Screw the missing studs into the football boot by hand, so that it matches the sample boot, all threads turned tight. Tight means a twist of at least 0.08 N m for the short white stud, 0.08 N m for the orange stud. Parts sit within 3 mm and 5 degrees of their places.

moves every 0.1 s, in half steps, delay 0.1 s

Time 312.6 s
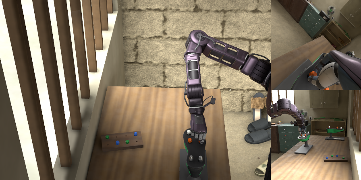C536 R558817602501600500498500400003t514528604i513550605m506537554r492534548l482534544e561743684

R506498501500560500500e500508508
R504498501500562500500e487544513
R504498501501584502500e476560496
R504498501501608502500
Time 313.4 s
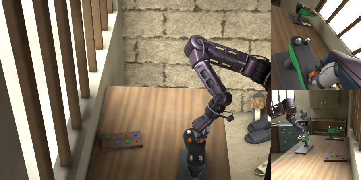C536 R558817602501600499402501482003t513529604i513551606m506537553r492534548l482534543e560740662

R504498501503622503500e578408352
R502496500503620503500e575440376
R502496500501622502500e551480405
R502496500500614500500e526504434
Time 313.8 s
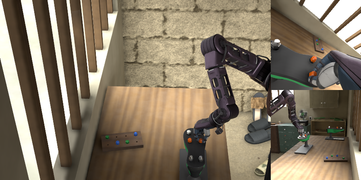C536 R558817602500600499424500565003t514528604i513551606m506537553r492534548l482534543e573728636

R502496500500572500500t502520491i505476489m500501499r500501499l500501499
hold
hold
R504496499
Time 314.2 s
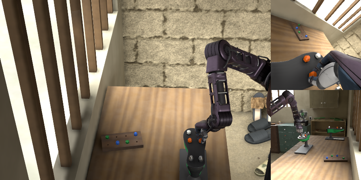C536 R558817602500600499448500585004t513528604i513550605m506538552r492535547l482535542e574729632

hold
hold
R504496499500496500500t501511497i502488496
R504496499500490500500t500500501i500499500
R504496499500480500500t500498500i500502500
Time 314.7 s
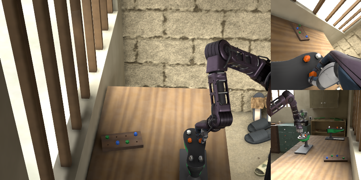C536 R558817602500600500445500583005t513527605i513551606m506538552r492535547l482535542e574728632

R504498499500464500500t500496500i500504500
R502498500500430500500t500494499i500505499m500500502r500500501l500499501e507480524
R502498500500400500500t500496500i500505499m500497504r500499505l500498504e490484551
R504500501500386500500i500503500m500499507r500499504l500499503
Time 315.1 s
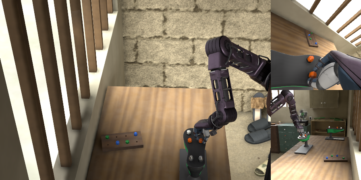C536 R558816602500600500418500557011t513523604i513556605m506538553r492535547l482535543e575726635

R502500500500382500500t499500500i500501500m499499506l501498503e456516601
R504500499500382500500m499500505r500500502l501499504e436552633
R502500499498384500500i500499500m500500504e431590654
R500500498498382500500m500500502e445612662
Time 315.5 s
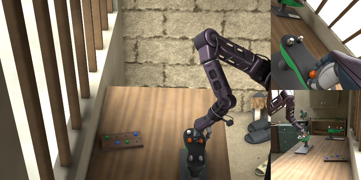C536 R559816602501600500406501465012t513522604i513558605m505536561r492534552l482532548e562735664

R500498500498384501500r499500502e472606645
R498498501498398501500m500500501l500500501
R500500500500406500500
R501500496500414500500r500500502
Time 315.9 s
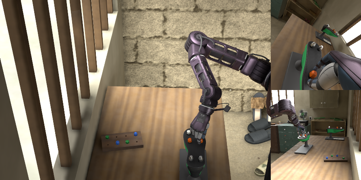C536 R559817602501600501459501409012t513522604i513557605m505536562r491534554l482532550e560748685

R499498496498422500500e500518516
R499498498498428501500e491550520
R500500500498432501500e486566515
R502500500498456500500
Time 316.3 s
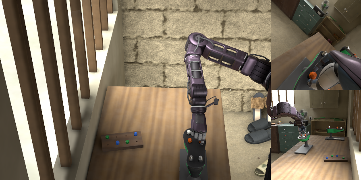C536 R558816602500600500511500401012t513522604i513557605m505536562r491534555l482532550e558756689

R502498499
hold
hold
R502500500502472500500t500504500i500495500
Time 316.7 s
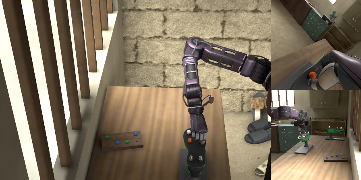C536 R559816602501600499518499402012t513522604i513557605m505536562r491534556l482532550e558758689

R502500500502446500500
R502500499500448500500t500504500i500495500
R502500499500464500500t500504500i500494500
R502500499500480502500
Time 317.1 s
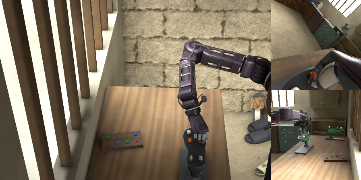C536 R559816602501600500549500413006t513526604i513552606m505536563r491534556l482532550e556762685

Rt500503499i501494498
Rt501515495i503485494m500500498r500500498l500501499
R502500500500504500500t503525489i505476487m500500497l501500498
R502500500500524500500t503528487i505473485r500500498
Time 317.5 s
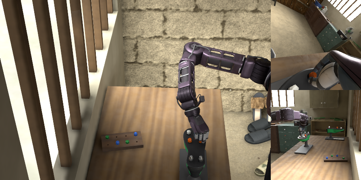C536 R558816602500600500551500414003t513527604i514550605m505536561r492534554l482533549e556762684

R502498500500546500500i505473486m500500497r500500498l501500498
R502498500500564500500m500500497r500500498l501500498e514470526
R502498500500576500500r500500498
R502498500500580500500t505526488m500500497r500500498l500500498e511476515
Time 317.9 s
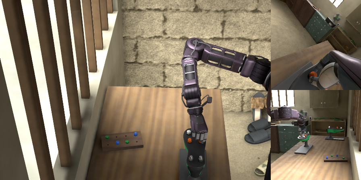C536 R559816602500600500511500401002t512528604i514550605m506536558r492534552l483533547e558757689

R502500499500582500500e500512508
R502500499500584500500m500500497r500500498l500500498e493526496
R502498500500590500500
R502498500502602500500m500501498r500500498l500501498
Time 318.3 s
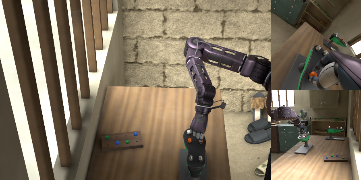C536 R559816602501600500459500409002t512529604i513551605m506536555r492534550l482533545e558759689

R502500499502614500500e484464410
R504500499500618500500e500418379
R504498501502618500500m500501499r500501499l500501499e522390361
R504498501504620501500e545388352
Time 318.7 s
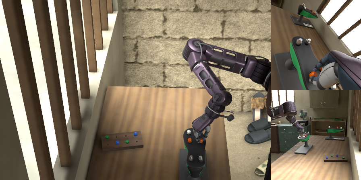C536 R558817601501600499402501478003t512529604i513551605m506538553r492534548l482534543e557745664

R504498501503610503500e558408368
R503498503501588502500e554436402
R503498505502568500500t510526488r500501499l500501500e546458429
R505498505502560499500e540470442
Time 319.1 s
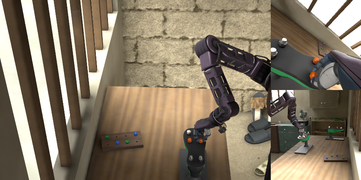C536 R558817601499600499410500543002t507528603i514549605m506538553r492535548l482535543e568730643

R505498503502558499500e534482451
R505498503502558500500t513527487
R508498502500550500500
R508498502500528498500t516527487
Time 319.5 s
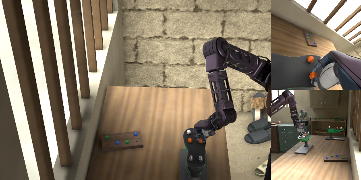C536 R558817601499600499433500574002t505529603i515548605m506538553r492536547l482535543e573729635

hold
Rt519528487i504476487
hold
Rt513518494i502484493
R510498502502494499500t502503499i500497499
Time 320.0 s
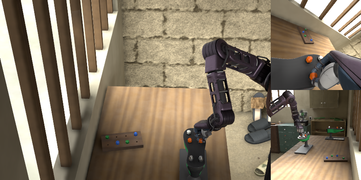C536 R558817601499600499436500577002t504528603i515548605m506538553r492536547l482535543e572729635

R508496502500488498500t499498500i499502500
R502494499500482498500t497496500i495504500
R504490501500480498500t500492500i498506500m500500501r500499501l500499501
R506486501500482500500t504480500i498521499m500499504r500498503l500500502
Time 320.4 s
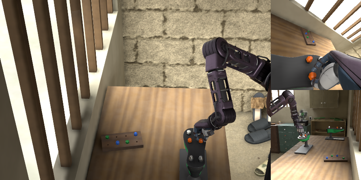C536 R558816602500600500428500570006t504526603i516552605m506538553r492536547l482535543e572728636

R504480499500484500500t506477501i496530499m500500505r500499505l500499503
R504474499500482500500t506482501i497520500m500500505r500499504l501498504
R504464499500476500500i498508500m500500505l501498504e518470521
R508454502500470500500i500499500r500500502l500500502e531456526
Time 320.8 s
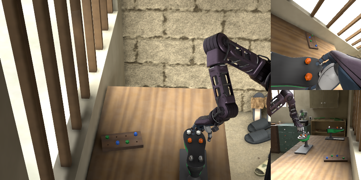C536 R558810602500600499418500557042t511503604i513578605m506538559r492534552l482533547e574724641

R511450505502466500500t501500500m500499503r500500502l500500501e533454533
R517448508502464500500i500499500l500500502e526460545
R518450510500466500500r500500502e518468554
R520454513500466500500
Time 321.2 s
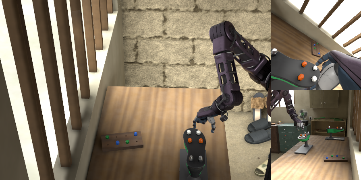C536 R561801603500600500407500537041t512502604i513577605m506537562r492534554l482533549e579717647

R523456514500464500500
R527456515500464500500
R527458515500466500500
R524464512500472500500e503500558
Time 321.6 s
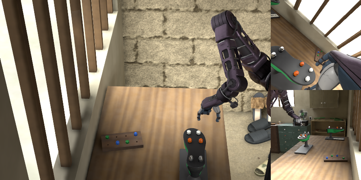C536 R566790607500600499400500509041t512502604i513576605m506537562r492534555l482533550e583711663

R518472510500478500500
R511480507500484500500
R508488502500490500500
hold
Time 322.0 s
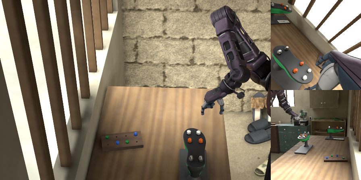C536 R569786609500600499400500496041t512502604i513576605m506537562r492534555l482533550e583712670

R502498499
hold
hold
R502500499
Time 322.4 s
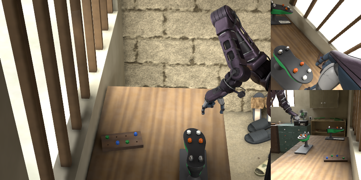C536 R569785609500600499400500496041t512502604i513576605m506537562r492534555l482533550e583712671

hold
hold
hold
hold
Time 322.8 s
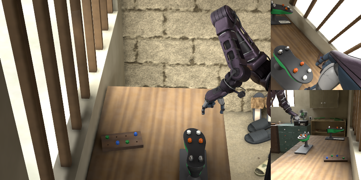C536 R569785609500600499400500496041t512502604i513576605m506537562r492534555l482533550e583712671

done
